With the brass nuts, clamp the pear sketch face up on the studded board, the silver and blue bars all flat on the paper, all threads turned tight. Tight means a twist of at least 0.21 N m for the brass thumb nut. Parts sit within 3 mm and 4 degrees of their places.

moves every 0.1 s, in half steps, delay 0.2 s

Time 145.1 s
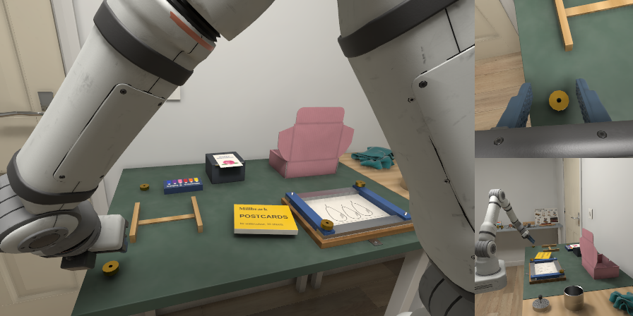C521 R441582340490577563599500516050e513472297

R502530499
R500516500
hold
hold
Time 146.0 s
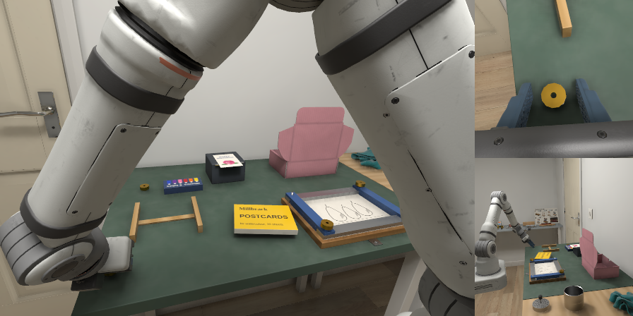C521 R442590340489577563598500517046e509475298

hold
hold
hold
hold
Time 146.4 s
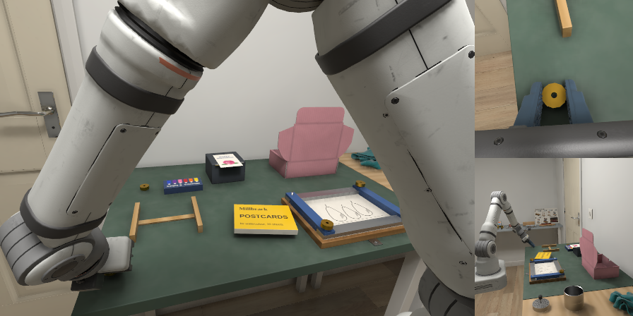C521 R442591340489577563598500517025e509475298

hold
R503480500
R507460502
R525450514500502500500
R547454527500506500500
R572460541500512500500
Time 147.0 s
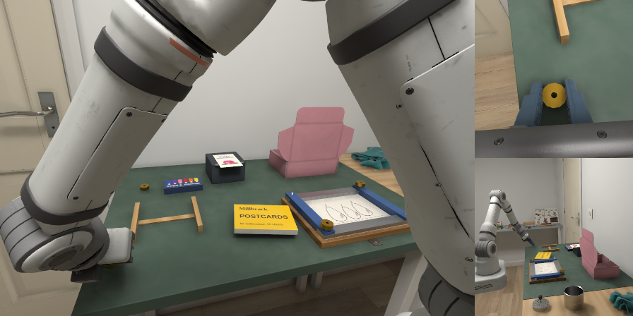C521 R443585341489577563599500517025e512473297

R590468548500518500500
R598476552502524499500
R602482555502530499500
R602488555502534499500
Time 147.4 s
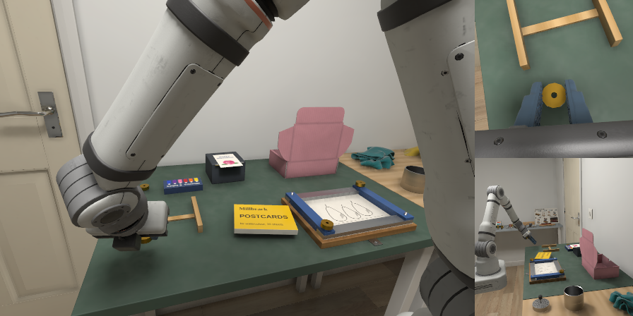C521 R459578349495577563600500507025e524466300

R603490553500534500500
R603492553500534500500
R605492552500534500500
R605492549502534499500
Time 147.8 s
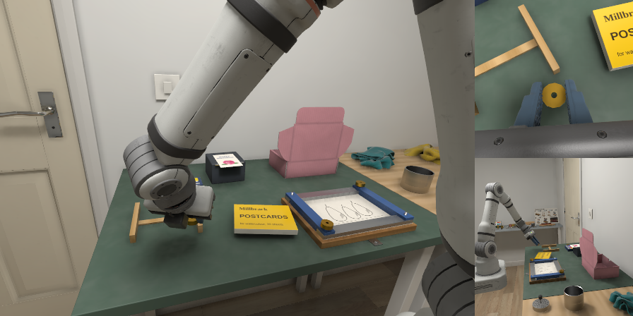C521 R481575360510577563599500484025e533462303

R607492545502534499500
R608492540502534499500
R610492536499534498500
R611492533500534500500
